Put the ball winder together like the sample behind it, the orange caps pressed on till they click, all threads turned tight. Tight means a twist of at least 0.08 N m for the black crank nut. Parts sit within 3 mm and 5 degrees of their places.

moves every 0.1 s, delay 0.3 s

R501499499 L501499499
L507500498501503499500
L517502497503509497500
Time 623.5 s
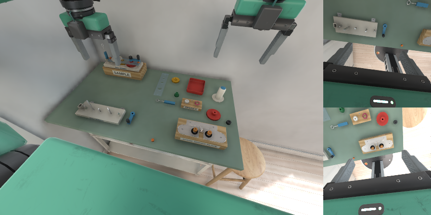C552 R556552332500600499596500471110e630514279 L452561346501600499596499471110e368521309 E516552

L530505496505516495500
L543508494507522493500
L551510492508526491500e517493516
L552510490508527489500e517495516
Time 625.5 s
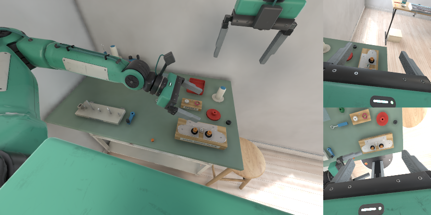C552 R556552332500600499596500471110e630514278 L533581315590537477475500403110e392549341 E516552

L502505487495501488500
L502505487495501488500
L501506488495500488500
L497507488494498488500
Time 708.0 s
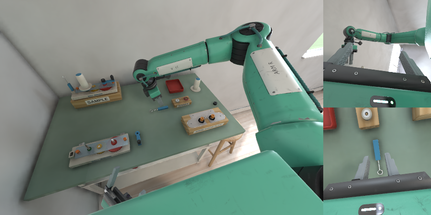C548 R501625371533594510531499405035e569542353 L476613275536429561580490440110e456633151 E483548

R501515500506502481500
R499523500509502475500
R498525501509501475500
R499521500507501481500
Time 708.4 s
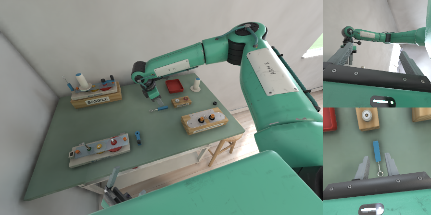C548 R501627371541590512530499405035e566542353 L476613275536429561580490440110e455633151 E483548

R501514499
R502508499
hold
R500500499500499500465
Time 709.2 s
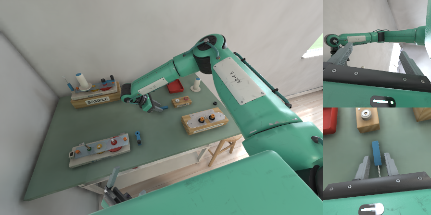C548 R501639371568571521529500404023e543550353 L476613275536429561580490440110e456633151 E483548

hold
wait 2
R495488495499500503500
R487477489498500507500
R475475479496500513500
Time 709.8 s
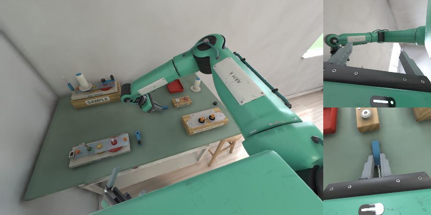C548 R501639371568571521529500404015e543550353 L476613275536429561580490440110e456633151 E483548

R464480470494500518500e504489499
R458482466494500520500
R457482466494500520500
R457483466493500521500
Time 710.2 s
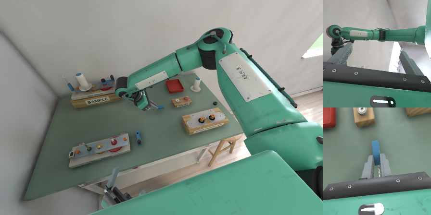C548 R493631365556581517529500404015e545546353 L476613275536429561580490440110e456633151 E483548

R457482466493500521500
R457482465493500521500
R456481465493500521500
R457481465493500521500
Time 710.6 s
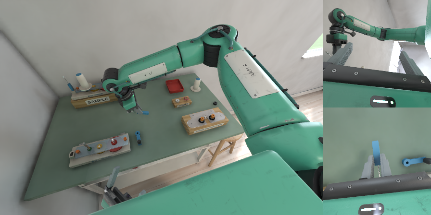C548 R473623350529595509529500404015e547544353 L476613275536429561580490440110e456633151 E483548

R457480466494500521500e496504500
R456480466494500522500
R456479465493500522500
R456479465493500521500
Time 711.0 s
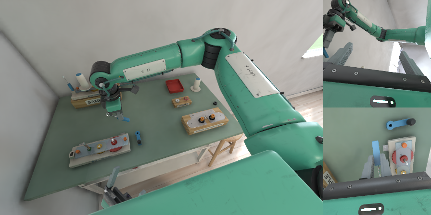C548 R454614335498600499529500404015e546546353 L476613275536429561580490440110e456633151 E483548

R457478466493500521500
R457479466493499522500
R457480466494499522500
R459490468494500520500
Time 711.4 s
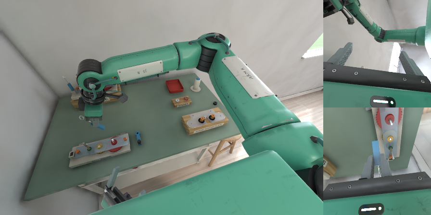C548 R434605321467594490529500404015e542549353 L476613275536429561580490440110e456633151 E483548

R463502471494500518500
R474516480496500514500e489526497
R486527488498500508500
R495533494499500504500
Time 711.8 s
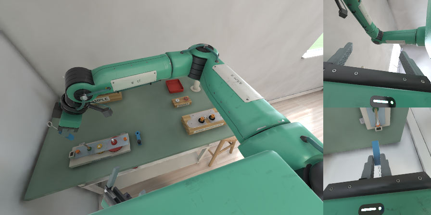C548 R416599307440578481529500404015e536556352 L476613275536429561580490440110e456633151 E483548

R499534498
R500528500
R501521500
R501510499
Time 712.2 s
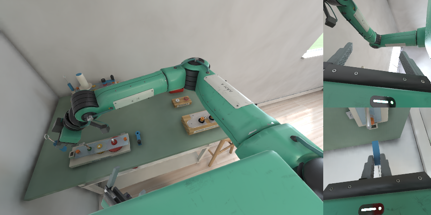C548 R410611302432570479529500404015e532567351 L476613275536429561580490440110e456633151 E483548

R501503499
hold
hold
hold
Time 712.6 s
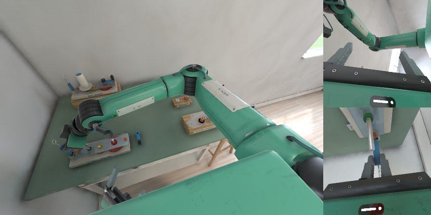C548 R410619302432570479529500404015e532574350 L476613275536429561580490440110e456633151 E483548

hold
R501500499
R502502499
R501504499
R501504499
R501504499
R501504500
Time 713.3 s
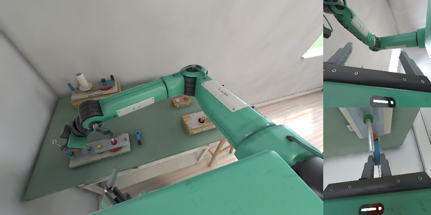C548 R410619302432570479529500404015e533574350 L476613275536429561580490440110e456633151 E483548

R500504499
R500504499
R501504499
R501504499
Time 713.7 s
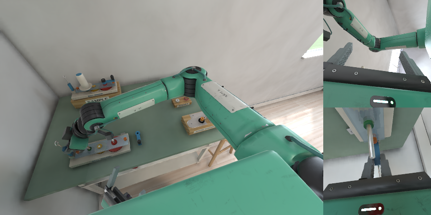C548 R410622302432570479529500404015e533576350 L476613275536429561580490440110e456633151 E483548

R501504499
hold
hold
hold
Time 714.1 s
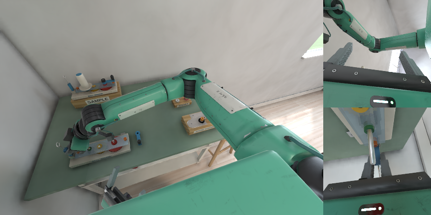C548 R410624302432570479529500404015e533577350 L476613275536429561580490440110e456633151 E483548

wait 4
R501499499500500500510
R501499499500500500509
hold
hold
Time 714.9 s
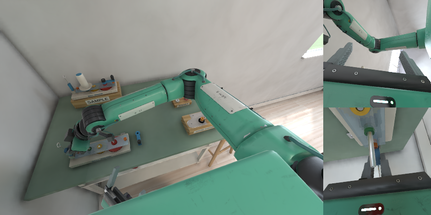C548 R410625302432570479529500404015e533578350 L476613275536429561580490440110e456633151 E483548

R505494501
R513484503e512489505
R517474505500501500500e516480507
R516468508500502499500
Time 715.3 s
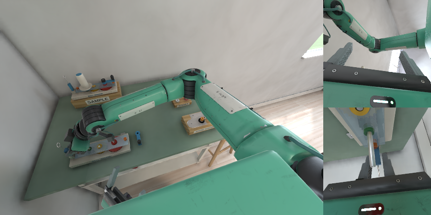C548 R411625302432570479529500404024e533578350 L476613275536429561580490440110e456633151 E483548

R520473515501505497503
R532485525501508495500
R541494533501510494500
R543499536501511493500e540487505
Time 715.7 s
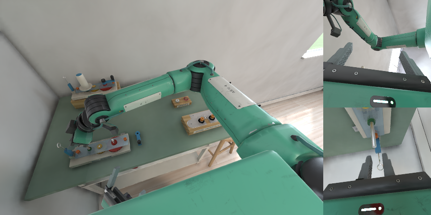C548 R417614305432571481527500404024e538571352 L476614275536429561580490440110e456633151 E483548

R543501535501511493504e540486503
R543501534501511493500e540488501
R543501534501511493500e540489499
R542501535500512493500
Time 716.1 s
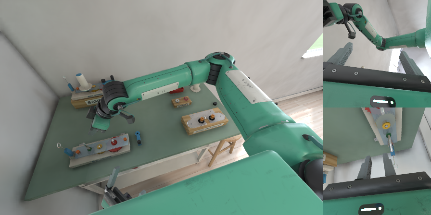C548 R434612320437577492511500401031e554564355 L476614275536429561580490440110e456633151 E483548

R542502534500512493504
R543501534500511493500
R543501534499511493500
R543501534499511493500e533490491
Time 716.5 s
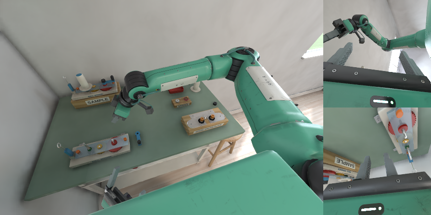C548 R453613336445584503494500400035e572560355 L476614275536429561580490440110e456633151 E483548

R543501534499511493505 Le500502500
R542500534499511493500
R542500534498511493500
R543502533498512493500
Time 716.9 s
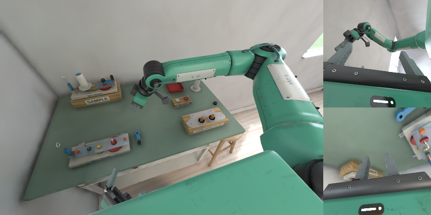C548 R473612351455589510477500403040e588555351 L476612275536429561580490440110e456632151 E483548

R543500533498512494504
R543500533497511494500
R543500533497511493500
R542500533497511493500
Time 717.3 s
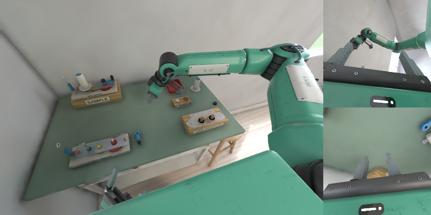C548 R492614366467593514460500408044e600554346 L476613275536429561580490440110e456633151 E483548

R542500532497511494504e514497492
R542500532497511495500e511495493
R543500532496511494500
R542500532496511494500
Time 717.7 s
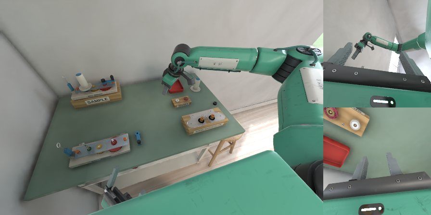C548 R511614381478597514445500416048e609554342 L476613275536429561580490440110e456633151 E483548

R542500532496512495504
R541500531496512495500
R541500531496511495503
R542500532495511495500
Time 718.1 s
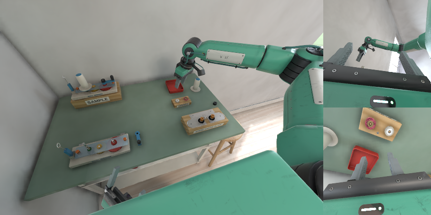C548 R531615396488599511432500427052e614553339 L476613275536429561580490440110e456633151 E483548

R538499528495510496500e494498504
R530499522497508497500e493497505
R520498515498505497500
R512498509499503498500
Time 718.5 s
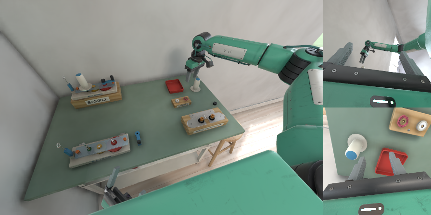C548 R547616408495600505421499438055e614554339 L476613275536429561580490440110e456633151 E483548

R507498506500502499500
R506499504500502499500
R504499502
R501499500500501500500
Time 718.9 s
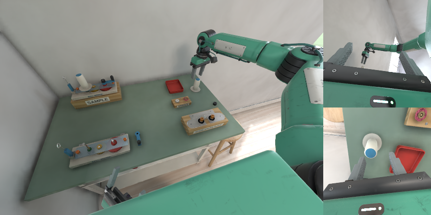C548 R558616416499600501416500446055e612554340 L476614275536429561580490440110e456633151 E483548

hold
hold
hold
hold
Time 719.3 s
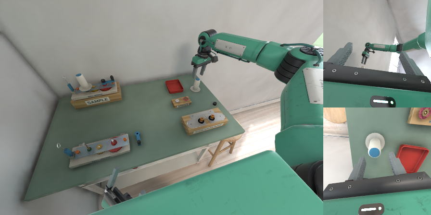C548 R559616418500600500415500448055e612554340 L476614275536429561580490440110e456633151 E483548

R498498499
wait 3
R504507498
R507517498499499499500
R506522499
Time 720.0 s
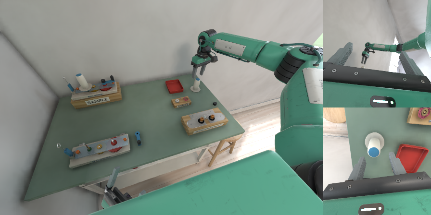C548 R559616418500600500415500448055e611554341 L476614275536429561580490440110e456633151 E483548

R502522499500500500500
R500520499
R500518499
R499513499
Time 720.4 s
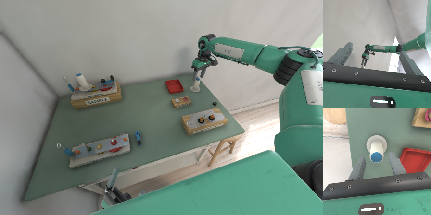C548 R561622417500600499415500447055e612556341 L476614275536429561580490440110e456633151 E483548

R499508499
hold
hold
R500499499500500500460
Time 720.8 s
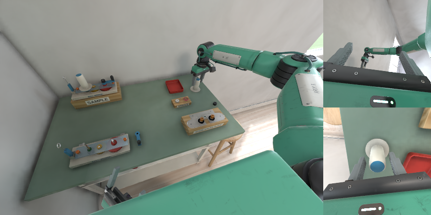C548 R562630417500600499415500447055e611560341 L476614275536429561580490440110e456633151 E483548

R499499499500500500460
R499499499500500500460
R499498499501500500490
R500498498501500500490
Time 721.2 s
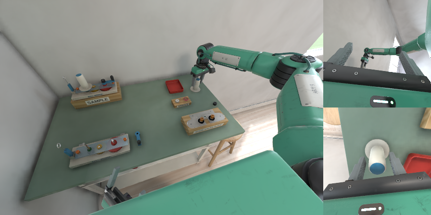C548 R562632417500600499415500447045e611560341 L476614275536429561580490440110e456633151 E483548

R500498499500500500490
hold
R499499499
hold
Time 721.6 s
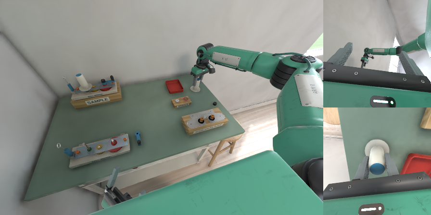C548 R561632417500600500415500447035e612560341 L476614275536429561580490440110e456633151 E483548

hold
hold
R498485497
R494471494
R484467486
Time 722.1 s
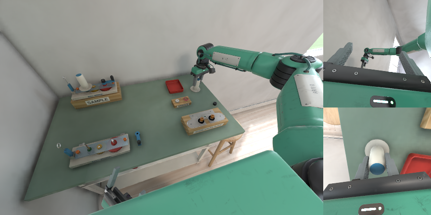C548 R561632417500600500415500447035e612560341 L476614275536429561580490440110e456633151 E483548

R473471477e501485498
R465480470
R461488466
R459493465
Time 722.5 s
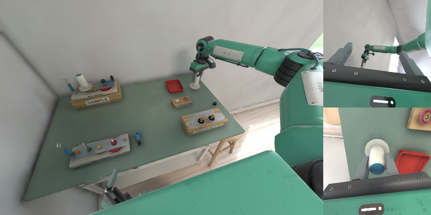C548 R558623415500600500415500447035e613557340 L476614275536429561580490440110e456633151 E483548

R458493465
R458493465
R458493465e486493507
R459492465e483491508
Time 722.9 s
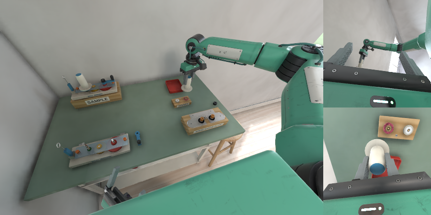C548 R539616399500600500415500447035e611553340 L476613275536429561580490440110e456633151 E483548

R459492465
R458493465
R459493466
R459493466
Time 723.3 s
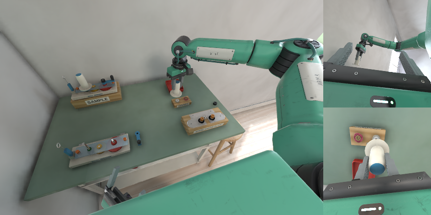C548 R521613384500600500415500447035e605550344 L476613275536429561580490440110e456633151 E483548

R459493465
R459493465e467490509
R459493465e465490508
R459493465
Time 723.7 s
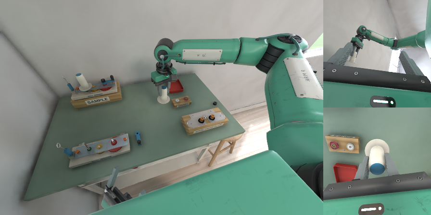C548 R503611370500600500415500447035e595548348 L476613275536429561580490440110e456633151 E483548

R459493466
R459492466
R459493465
R459493465501500500500
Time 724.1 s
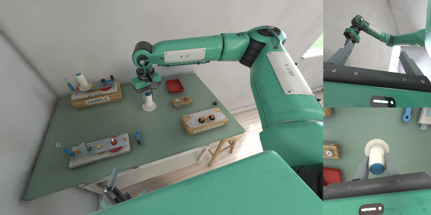C548 R485608355500600500415500447035e579544352 L476613275536429561580490440110e456633151 E483548

R459493466
R460493466
R460493466
R460493465
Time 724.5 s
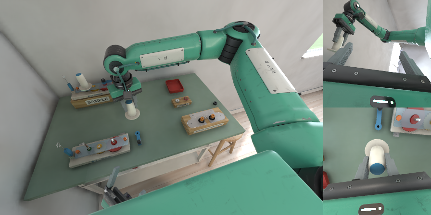C548 R466605340501600501415501447035e560541353 L476613275536429561580490440110e456633151 E483548

R460493465e454493488
R460493466500500501500e456493486
R460494466
R461496466
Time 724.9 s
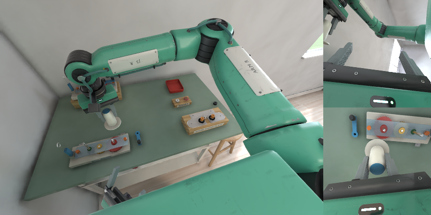C548 R448602325501600501415501447035e539539351 L476613275536429561580490440110e456633151 E483548

R464500469
R476508480
R490515490
R499511497
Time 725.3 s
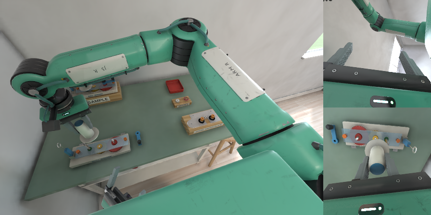C548 R432601312500600501415501447035e519537343 L476614275536429561580490440110e456633151 E483548

hold
R501499500
hold
hold
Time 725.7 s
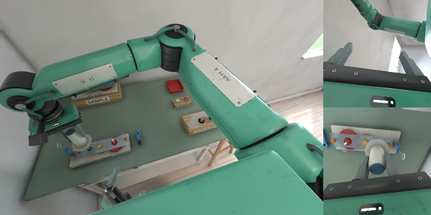C548 R425605306500600501415500447035e511540340 L476614275536429561580490440110e456633151 E483548

hold
R503499500
R503500500
R503500500
R502499500
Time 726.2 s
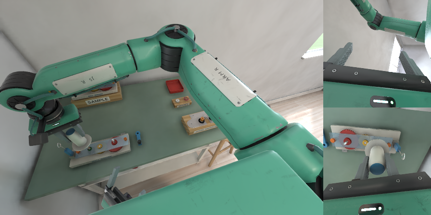C548 R425605307500600501415500447035e511540340 L476614275536429561580490440110e456633151 E483548

hold
hold
hold
R500500499
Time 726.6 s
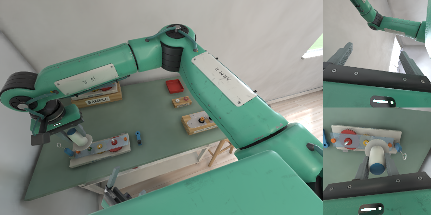C548 R426606307500600501415500447035e512540340 L476614275536429561580490440110e456633151 E483548

R500501498
R501502499
R501503499
R501503499
R501503499
R501503500
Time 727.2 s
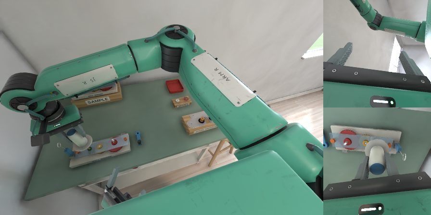C548 R426606307500600501415500447035e512540340 L476614275536429561580490440110e456633151 E483548

R501502500
hold
R501500499
hold
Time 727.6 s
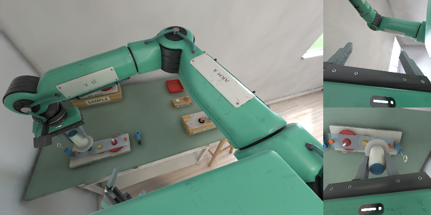C548 R426608307500600501415500447035e511541340 L476614275536429561580490440110e456633151 E483548

hold
R501508499
R501517499
R501520500
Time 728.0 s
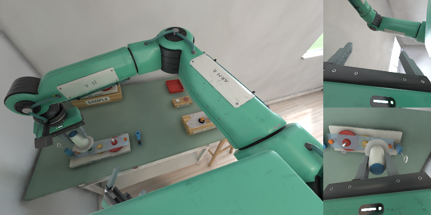C548 R426609307500600501415500447035e511542340 L476614275536429561580490440110e456633151 E483548

R501519500
R501515499
R501509499
R501503499
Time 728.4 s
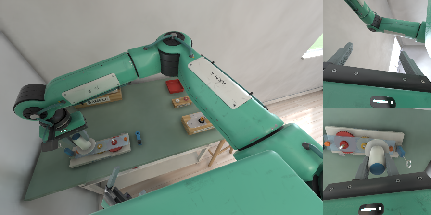C548 R426615307500600501415500447035e511545341 L476614275536429561580490440110e456633151 E483548

hold
hold
R501499499500500500510
R501499499500500500509
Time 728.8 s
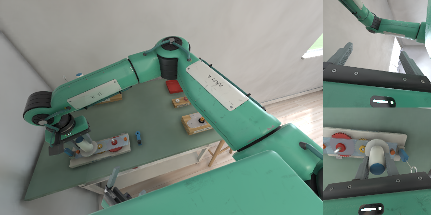C548 R426620307500600501415500447035e510548341 L476613275536429561580490440110e456633151 E483548

hold
hold
R501497500
R501486500
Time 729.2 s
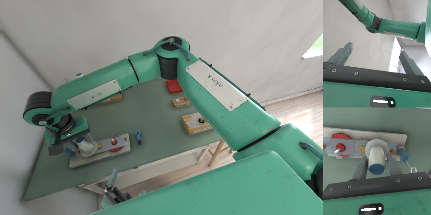C548 R426620307500600501415500447044e510548341 L476614275536429561580490440110e456633151 E483548

R502473500
R506464501
R513463504501501500500
R527478511501504501500
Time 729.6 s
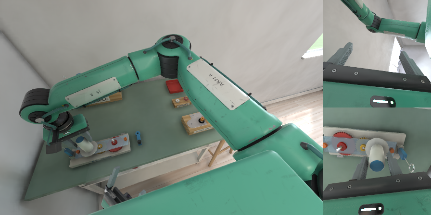C548 R426616307500600501415500447044e511546341 L476614275536429561580490440110e456633151 E483548

R540495518502506502500
R546509521502506502500
R547515521502506501500
R545518520502506500500
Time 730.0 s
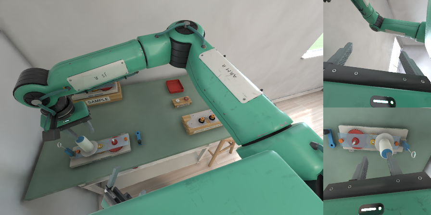C548 R434605311499600502413500451044e518539343 L476614275536429560580490440110e457633151 E483548

R545519520502506501500
R545519520503506501500
R544520520503506501500
R535524515502504500500
